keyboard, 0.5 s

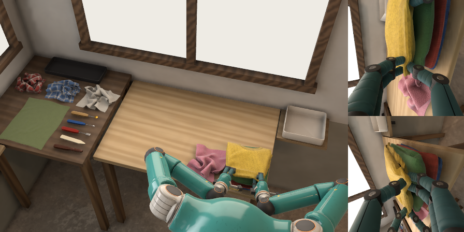R 337 1554 988, 5 49 87, -13 86 -49, 0, tips 0 -7 143, 12 10 145, -12 8 145. L 221 1554 1020, 38 49 78, -13 87 -48, 1, tips 0 9 143, 12 -9 146, -12 -10 146. Base. Camera 2407, -2 75 66, 100 2 0

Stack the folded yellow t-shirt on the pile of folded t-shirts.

R> d3 f8 s3 L> d3 f7 s3 x1
